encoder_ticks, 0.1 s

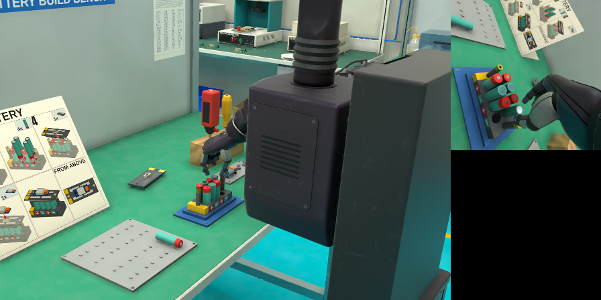R joints 80 79 -101 121 54 -39 18, 450 -266 88, 14 -15 -98, 81 59 3, 14, tips 13 21 104, 13 58 106, 5 37 62, -9 34 55, -18 33 49. Torso joints 650. Base. Camera -317 674 605, 58 -74 -35, -78 -62 3
2962,2943,904,3425,2666,1609,2252,14,13,21,104,13,58,106,5,37,62,-9,34,55,-18,33,49,650,0,0,2048

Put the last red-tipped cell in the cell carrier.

2986,2942,913,3441,2730,1597,2181,16,13,19,104,13,60,106,5,37,62,-9,34,55,-18,33,49,650,0,0,2048
